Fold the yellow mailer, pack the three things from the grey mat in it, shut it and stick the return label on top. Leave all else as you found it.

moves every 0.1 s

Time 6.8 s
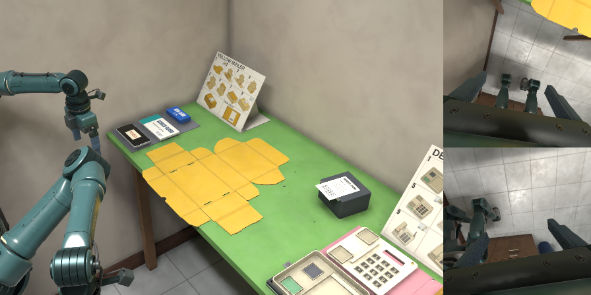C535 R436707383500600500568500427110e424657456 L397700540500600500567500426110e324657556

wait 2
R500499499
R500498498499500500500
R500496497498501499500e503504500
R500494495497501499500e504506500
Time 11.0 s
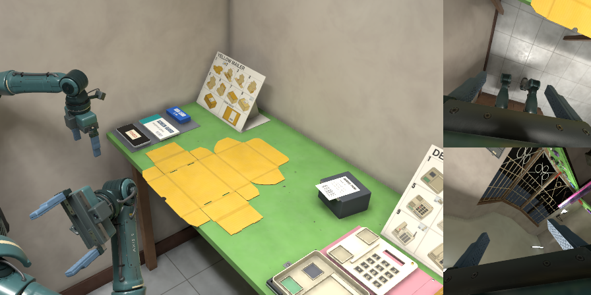C535 R425650393463473411539582459110e447716387 L397700540500600500567500426110e324656556

R502498532481532531500e482486444
R499510545482539520500e484482457
R493524552487537504500e492487478
R487533550493529489500e502497502
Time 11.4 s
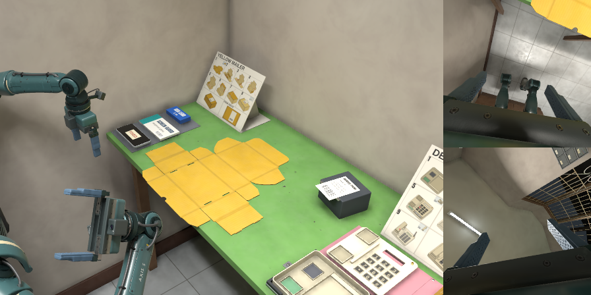C535 R424654410439441447486573434110e441710369 L397700540500600500567500426110e324657556

R484536547497520481500e508504516
R483537546500514478500e512504525
R484537546500511476500e513502529
R485538548500510474500e513500532
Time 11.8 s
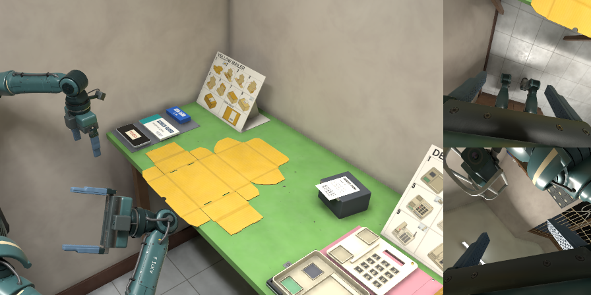C535 R418668428417458464490575435110e445712378 L397700540500600500567500426110e324657556

R487537548500509474500e512497532
R489537548500509473500e511494533
R492538548500508473500e510491533
R496537547500507473500e509487532
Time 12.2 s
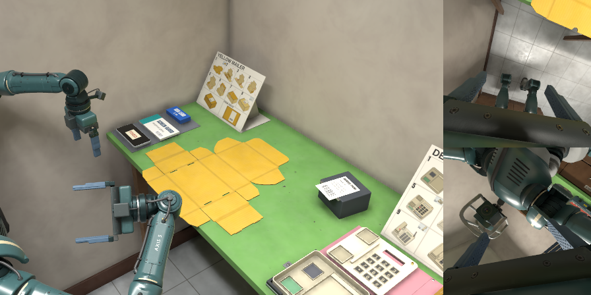C535 R413686450403496477512574434110e450710391 L397700540500600500567500426110e324657556

R499536545500507472500e508485533
R503535544500506471500e506485532
R506533541500506472500e504484529
R510530539500505472500e503481529
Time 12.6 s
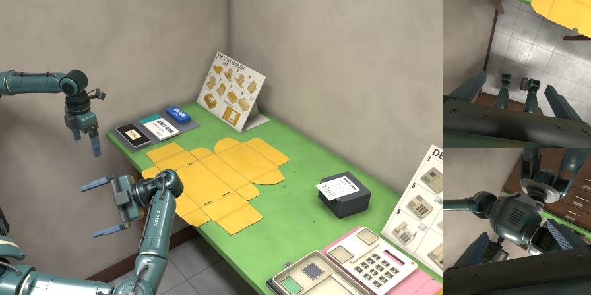C535 R414701468407534486534564432110e453704404 L397700540500600500567500426110e324657556

R514527536501505472500e502479527
R517524534501504472500e501478525
R520520532501504473500e499477523
R523516529500504474500e498479523
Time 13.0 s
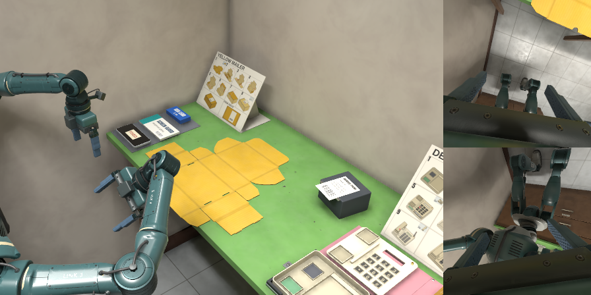C535 R421712482426567491552548429110e453696414 L397701540500600500567500426110e324657555

R524512526500504475500e497480520
R525509523501503476500e496480517
R525505521501503477500e496482517
R525501519500503478500e495481515
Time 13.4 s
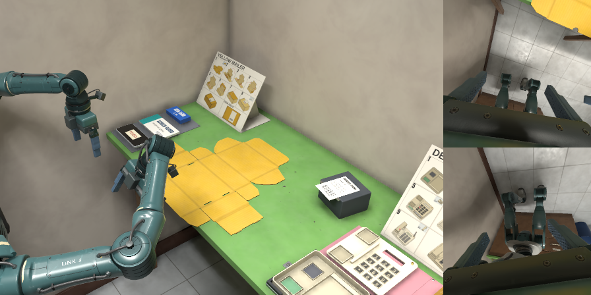C535 R432717492453588493562528427110e452688422 L397701540500600500567500426110e324657555

R525499517500502479500
R524498514500502481500
R523495512501502483500
R521494510501502484500
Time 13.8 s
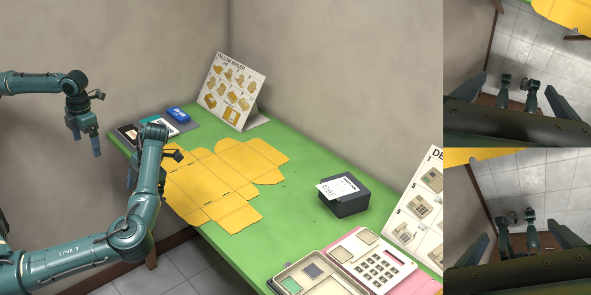C535 R443716498479598494565510425110e450681427 L397701540500600500567500426110e324657556

R519494509500501486500
R517493508500501488500
R514493506500501489500
R512494504500501491500
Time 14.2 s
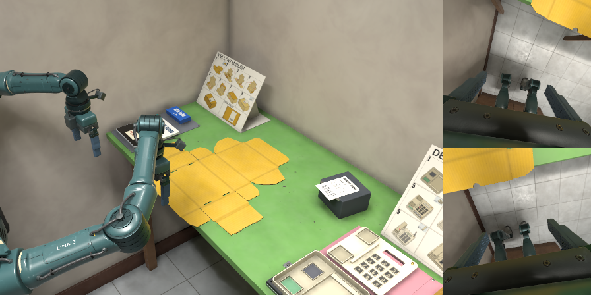C535 R450713501497600495565498424110e448677430 L397701540500600500567500426110e324657556

R509496503500501493500
R506497502500501496500
R503497501500500497500
hold
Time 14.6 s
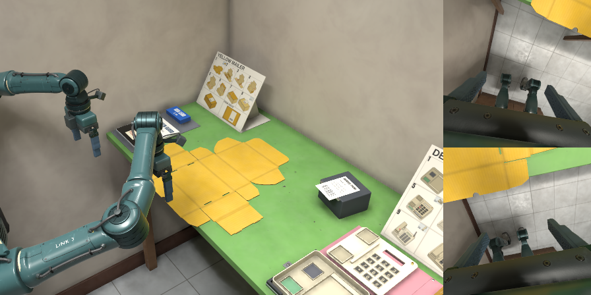C535 R453712502504600494564493423110e447676431 L397700540500600500567500426110e324657556

hold
hold
B502499500
B508496499
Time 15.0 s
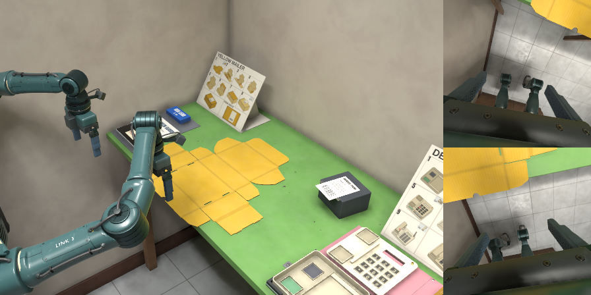C535 R453711502505600494564493423110e448675431 L397700540500600500567500426110e324657556

R501501501 B518490498
B528484497
B537479496
B545475495
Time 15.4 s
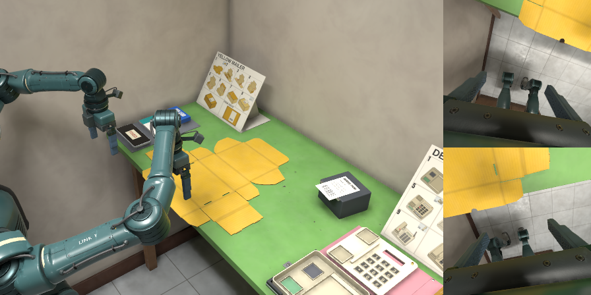C535 R468711504505600494563493423110e459675433 L413700543500600500566500425110e337657558

B551471494
R501501500 B555469494
B559467493
B560467493
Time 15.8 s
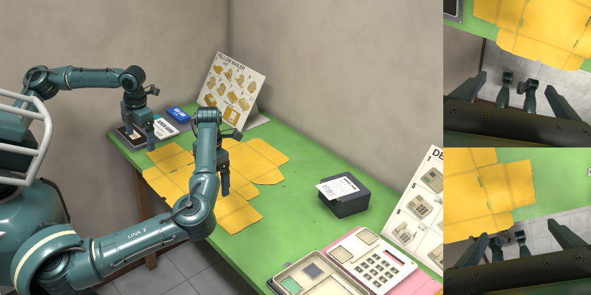C535 R492712507505600494562493422110e485675437 L437700547500600500565500424110e365657564

B560467493
B557468494
B551471495
B545474495
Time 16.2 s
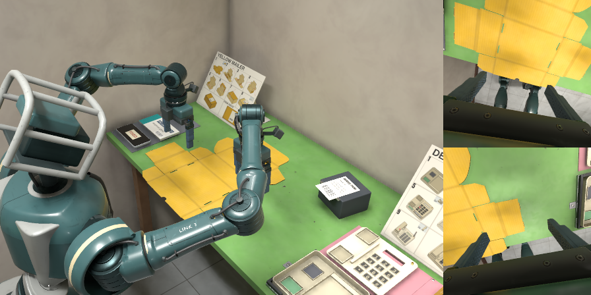C535 R523712511504600494560493420110e512675440 L469701552500600500564501423110e394657570

B538478496
B531483496
B521489498
B510494499
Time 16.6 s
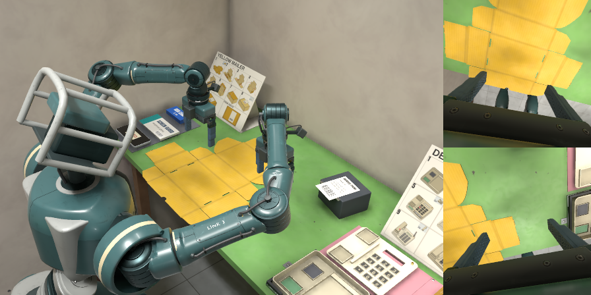C535 R537712512504600494559493420110e527675442 L483701553499600500563501422110e411657572

hold
hold
hold
hold
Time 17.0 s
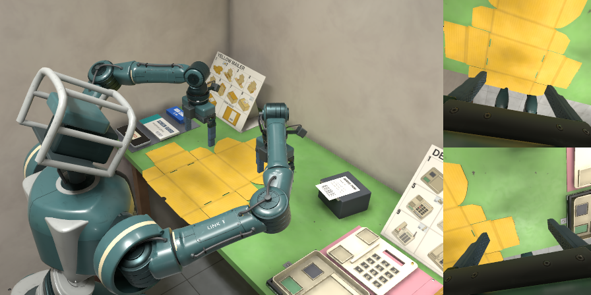C535 R537712512504600494559493420110e527675442 L483701553500600500563500422110e411657572

hold
R500501501500500500460 L499501502500500500460
R497504505500500500460e498496503 L497507514500500500460
R494508510500500500460e497495507 L494515529501501501460
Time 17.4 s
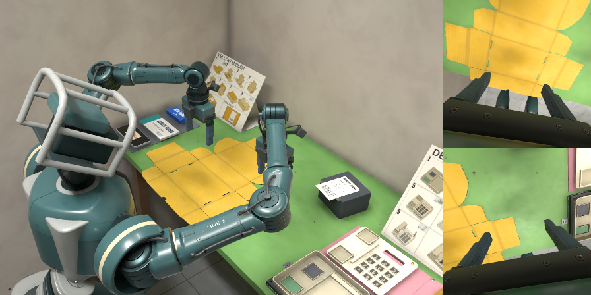C535 R537712513504600494559493420099e527675442 L483701555500600501563501422096e410658573

R492510515500500500460e496497511 L491521540501501501460
R492512517500500500460 L489522544501501501460
R492514517500500500460 L489523545501501501460
R491515517500499500460 L489523546502501501460
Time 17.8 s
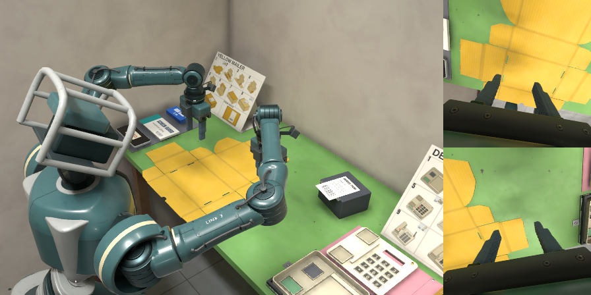C535 R533718520504600494560493420059e526675447 L479712575498600502561503421055e405664579

R491515518500499500460 L489524547502501501460
R491514518500500500460 L489524546501501501460e491512507
R491513518500500500460 L489524546501501501460
R491513516500500500464 L490523544502501501467
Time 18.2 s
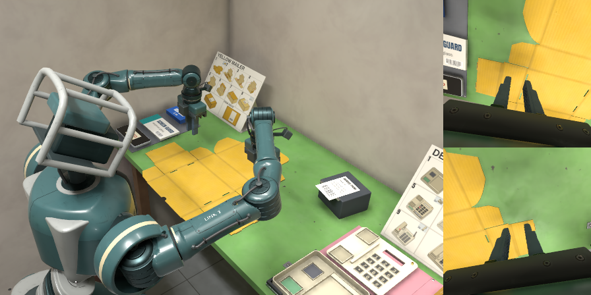C535 R529724527504600494560492420023e523678455 L474722595497600503560505420019e402670582

R492512514 L490521541
R494510512 L491517535501501500500
R496506508 L495510521501501500500
L499504507
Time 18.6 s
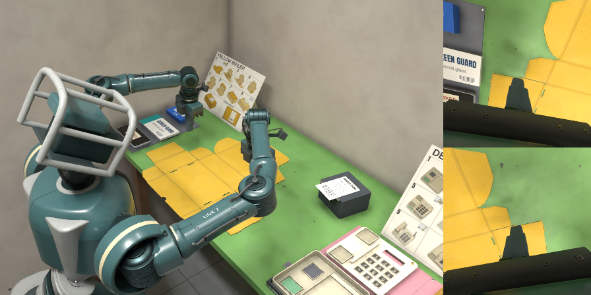C535 R526728532504600494560492420000e522680459 L472728607496600505559506419000e401675584

hold
hold
R501518500500499500500 L502516500
R502536500 L504533500501500500500e504510502
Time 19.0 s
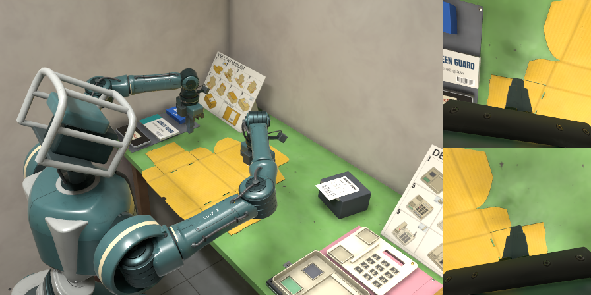C535 R527732532504600494561492421000e522681459 L472732607496600505559506419000e401676584

R503547501 L505543500
R502544501 L504541499500501500500
R501535500 L502532499500501500500
R501522500500500500500 L501521500
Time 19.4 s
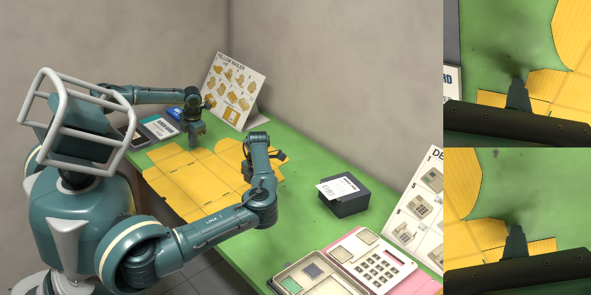C535 R527749532504600494561493421000e523690459 L474747607496600506558507419000e403682585

R500510500 L501510500
hold
hold
R499503501 L501503499
R498501503 L502502498
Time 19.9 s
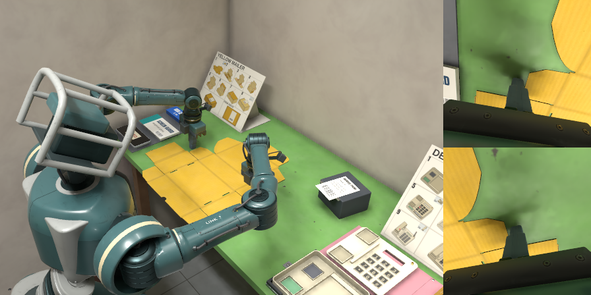C535 R527749532504600494561493421000e523690459 L474748607496600506558507419000e403683585

R496501505 L504502495
R494500507 L506502492
R495497506 L506498493
R499493503 L505494495
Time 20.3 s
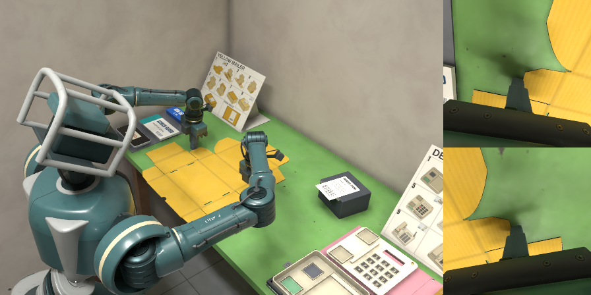C535 R526748534504600493561492421000e522690461 L475747605496600506558508419000e404683585

R503491500 L508492494
R507492497 L512493491
R514494494 L519494488e517495494
R519495492 L524495486
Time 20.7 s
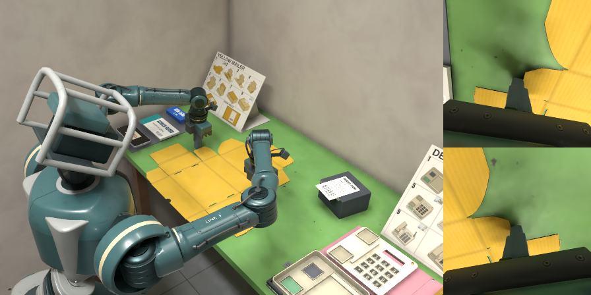C535 R531746531505600493561492421000e523689460 L480745602495600506558508419000e408682584

R517495493 L523495487
R511494496 L517495489
R503488502502499501500 L512489491498500498500
R496483507503499502500 L510483490497500497500
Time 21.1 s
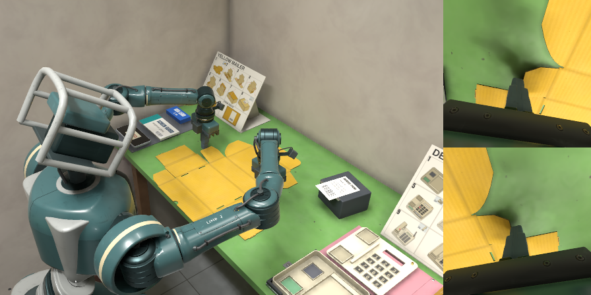C535 R535742530504600494561493421000e524688457 L486742599496600506559507419000e414681581

R491480512504500503500 L511480487496501497500
R488481516504500504500 L513481483495501496500
R485484520506500505500 L516484479493501495500
R483488522508499506500 L518489477492500494500
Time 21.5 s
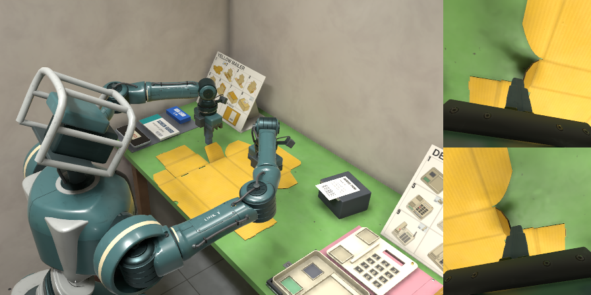C535 R530735536499600501561501421000e522685460 L490733593502600499558498419000e415678580

R483494523509499507500 L519496476491500494500e504500497
R483498523509500507500 L519501476491500493500
R484504523509501507500 L517507477491500493500
R485509522508500507500 L516513479491500494500
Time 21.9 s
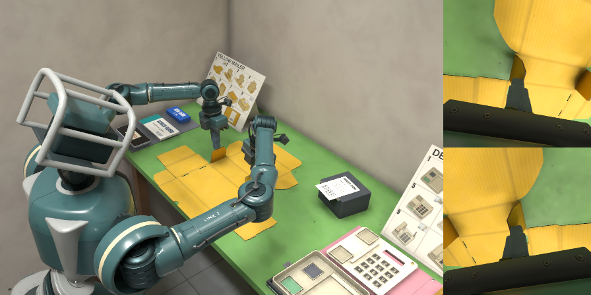C535 R523735545488598513560518422000e521687463 L498733583511598486558482420000e417679579

R487514519508500506500 L514518482491500494500
R489517516508500506500 L513517484492500494500
R492519512508500506500 L509518488492500494500
R494519510507500505500 L507519491493500494500
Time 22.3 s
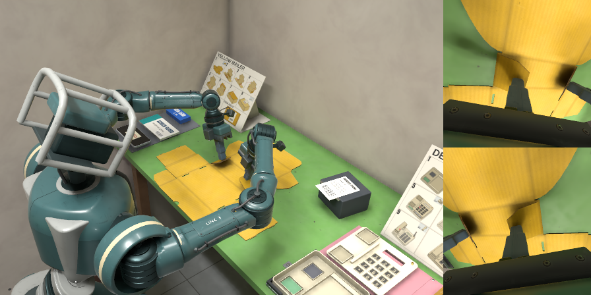C535 R519742552480595524558532425000e521694463 L502741577519595474556468423000e417686580

R496519506505500504500 L505519494495500496500
R498514503503500502500 L502514497497501498500
R504496494498500498500 L496495505502500501500e498492500
R510475486493500495500 L489476514507500505500
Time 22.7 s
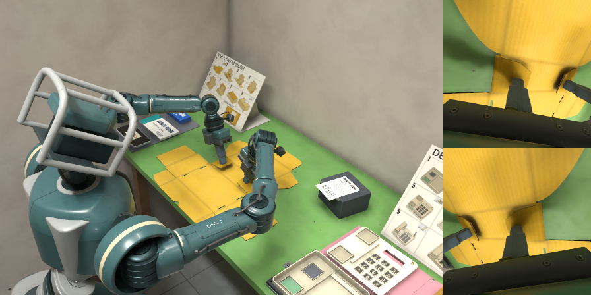C535 R519743551479595525558533425000e522697462 L502742577520594473555467423000e416689581

R514463480490500492500 L485464520511500508500
R514463475488500491500 L481464520512500509500
R501468467489500492500e504470486 L469468511510500508500
R486475460492500494500e511477473 L457475498507500506500
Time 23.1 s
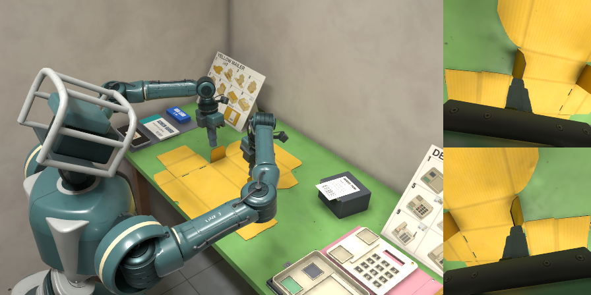C535 R522729539491599511560514421000e522685460 L491728583509599488558485420000e413678581

R475486454494500496500 L449485490506500505500
R472496453494500496500 L447495486505500504500
R471501451494500496500 L445500485505500505500e453492507
R470501451494500497500 L445501485505500505500
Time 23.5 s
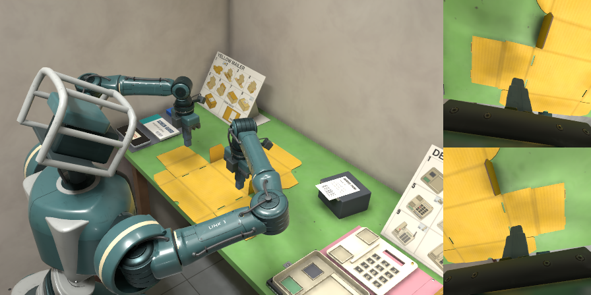C535 R510727520498600503561504421000e528681445 L469726578503600497558496419000e394673585

R470502451494500497500 L445502485505500505500
R471505453494500497500 L446505486505500504500
R474510458494500497500 L452509487505500504500
R479513464495500497500e502497485 L460513489504500504500
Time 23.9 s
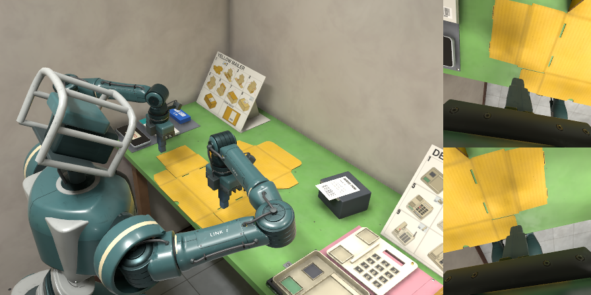C535 R499729501503600495561494421000e530680435 L447728573498600505558505419000e376675586

R487510478e501498491 L476510493
hold
hold
L500501500
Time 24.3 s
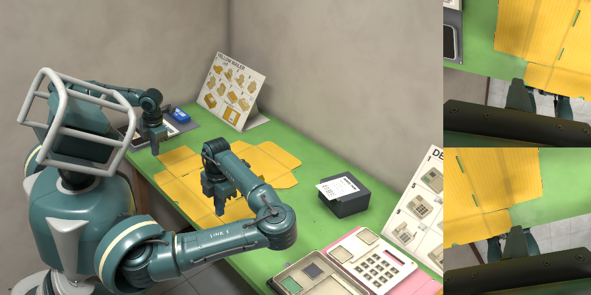C535 R497731497504600494561493421000e530679433 L444730572497600506558507419000e372676586

hold
hold
L500500500
R499501500 L499500500
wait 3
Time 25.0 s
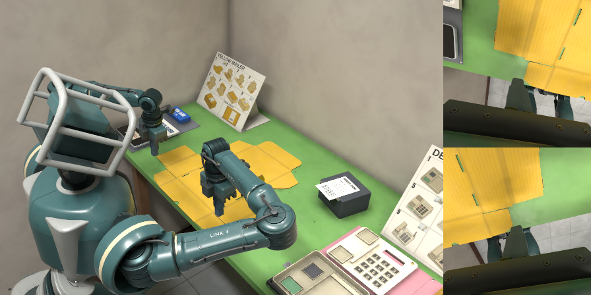C535 R497731497504600494561493421000e530679433 L443730572496600506558507419000e371676586

R501514500 L501515500
R502528499499500500500 L501530499e503507502
R503537498 L502538499500500501500e505508503
R502535499 L502535499e506509503
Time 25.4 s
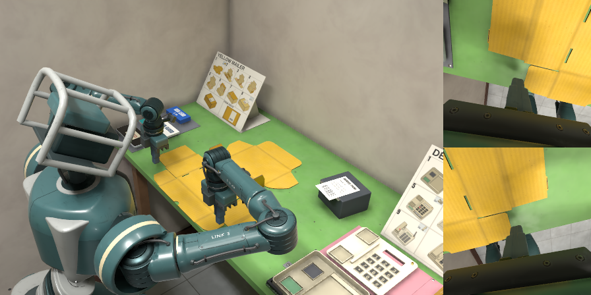C535 R498741497504600493561492421000e531684433 L444740572496600506558507419000e373679587

R501527500 L501527498e506507502
R499516502 L501516498
R497507504 L503507496
R496502505 L504502494
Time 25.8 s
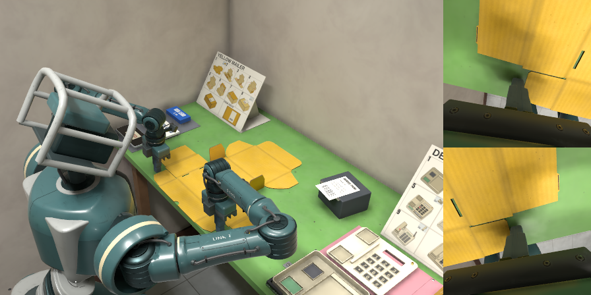C535 R497748497504600493561492421000e531688434 L444748572496600506558508419000e375680587

R496497505 L505499494
R497492504 L503494495
R498488504 L503489496
R496486505 L504486495
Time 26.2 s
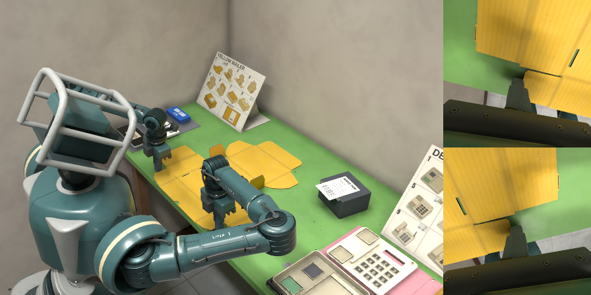C535 R497746498504600492561491421000e531687436 L445746570495600507558509419000e376680587

R495484507502500501500 L506484493498500498500
R493482509503500502500 L507482491497500497500
R490480512504500504500 L509481488496500497500
R487481516505499504500 L512482484494500496500
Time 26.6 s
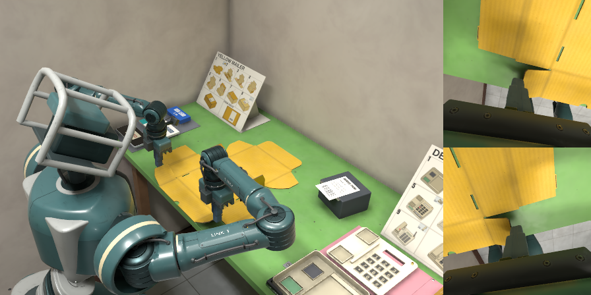C535 R495740500504600494560493421000e530684437 L446739568497600505559506419000e376677587

R485484520507499505500 L516484480493500495500
R483488522508500506500 L518489477492501494500
R482495524509500508500 L519495476491501493500
R482500524509500508500 L519502476490500493500e506501501
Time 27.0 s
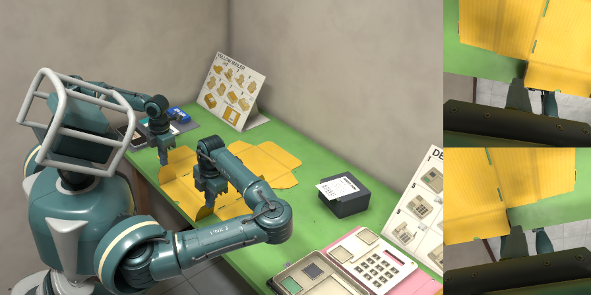C535 R488733509495600505560507421000e529683441 L453732559504600494558493419000e379676587

R483507523509500507500 L518508478490500493500
R484512522509500507500 L517513479491500493500
R486515519508500507500 L514514481491500493500
R488516516508500506500e501512501 L512515484492500494500
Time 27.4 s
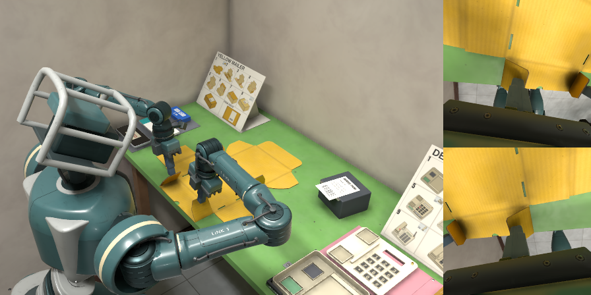C535 R482737518485597517559523422000e529688444 L460736550514597481557477421000e382679587

R491518512508500505500 L509518488492500494500
R494519509507500505500 L507519491493500494500
R496519506505500504500 L505518494495500496500
R498514503503500502500 L502514497497500498500
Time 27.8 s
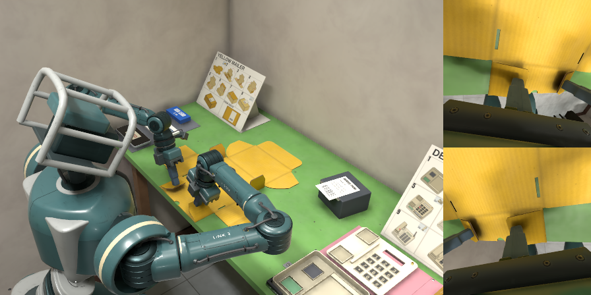C535 R479744522478594526557534425000e530694442 L463744546521594472555465424000e381684588

R504495495498500499500 L496495505502500502500
R510475487493500495500 L490476514507500505500e496483497
R515464480490500492500 L485465520511500508500
R515464477488499491528 L485464522512501509540
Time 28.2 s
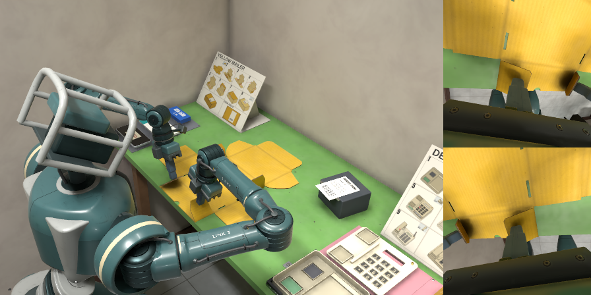C535 R481739519482596521558528424000e530689441 L460739550517596477556471422000e380679588

R509475482489500492500 L498470515510507507540
R501487489492500494500 L514479507507514504540
R496493492493500495500 L525487502505518502540
R495494492493500495500 L528493501504518501540
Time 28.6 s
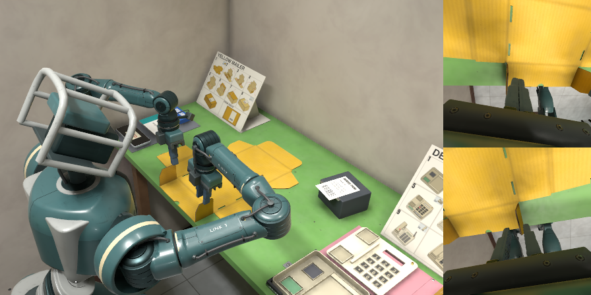C535 R484730512493599508560511421024e528681444 L462728555507599488547486413000e388674586

R495494492493500495500 L529498502504518501540
R496494493494500495500 L529502503504518501540e534495493
R498496496 L528506503504517501540
L525510503505517501540
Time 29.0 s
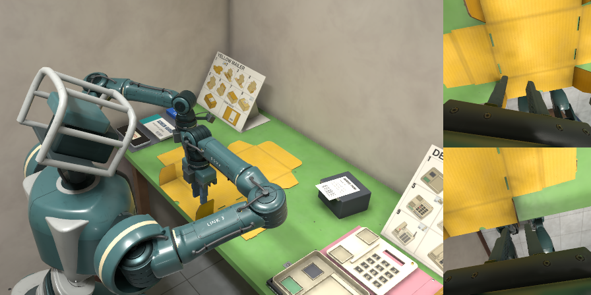C535 R482728509500600499561499421028e526677447 L474727555503600492522492403035e402672583

L522515503505518501540
L519519504504518501535
L515524504504517501500
L513525504504516501500
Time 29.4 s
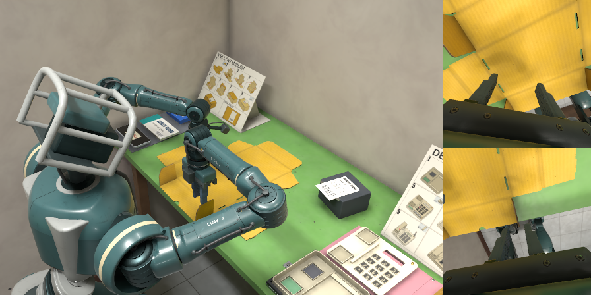C535 R482727509500600499561499421028e526677447 L483734557500600498497498400071e412676581

L508516503503511501500
L503506501
hold
hold
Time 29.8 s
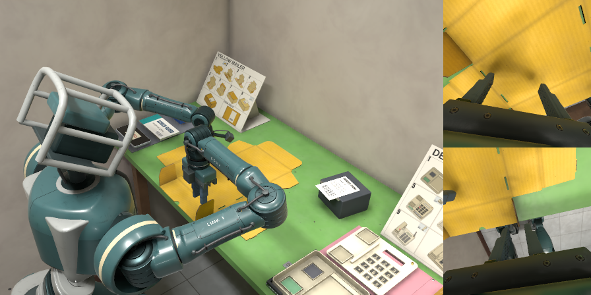C535 R482727509500600499561499421028e526677447 L486739557498600502484501401084e415678580

hold
hold
L500499500
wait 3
R500509500499500500497 L500512500
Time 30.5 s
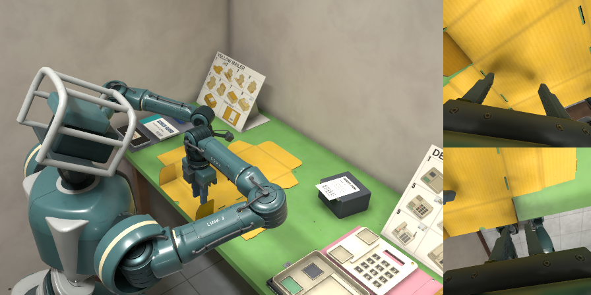C535 R482728509500600499561499421028e526677447 L486739557499600502484501401084e415678580

R500517500499500500497 L500524499500500499500e502508501
R500521500 L500526499
R500520500 L500518500
R501519500 L500514500
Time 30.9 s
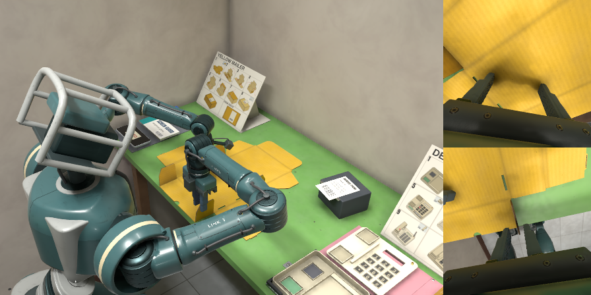C535 R482735509500600498561499421025e527681448 L486747557500600501484501401084e415681580

R501518500 L500516500
R501512500 L500517500
hold
hold
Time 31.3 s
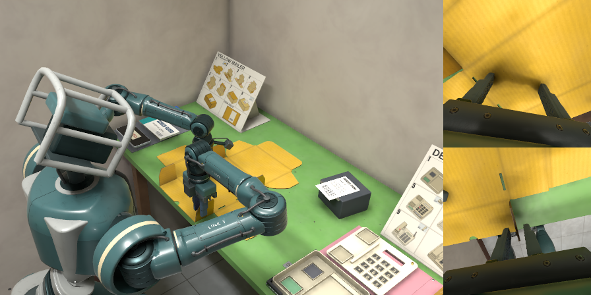C535 R482740509500600498561499421025e527684448 L486747557500600500484500401084e415681581

R501500501500500500496
hold
R501500502500500500496
hold
